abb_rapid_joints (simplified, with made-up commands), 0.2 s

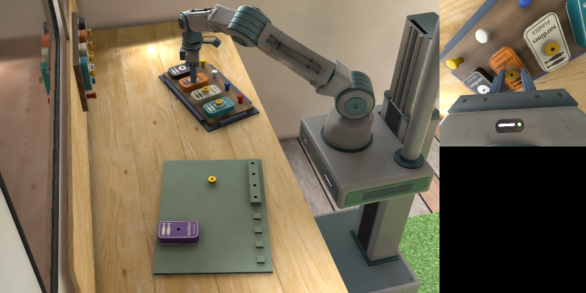R joints 19 54 -49 81 44 64 -62, 476 -443 67, 1 1 -100, 24 97 1, 34. Torso joints 488. Base. Camera 767 1180 1174, -17 -73 -66, -97 24 -1
MoveAbsJ [19.4,54.2,-48.9,81.0,43.9,64.3,-62.0], v10, fine, tool0;
g_MoveTo 34.5;
Set_torso [488.0];
Set_base [0.0,0.0,0.0];

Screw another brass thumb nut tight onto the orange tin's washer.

MoveAbsJ [19.4,54.2,-49.0,81.0,43.8,64.4,-62.0], v10, fine, tool0;
g_MoveTo 30.5;
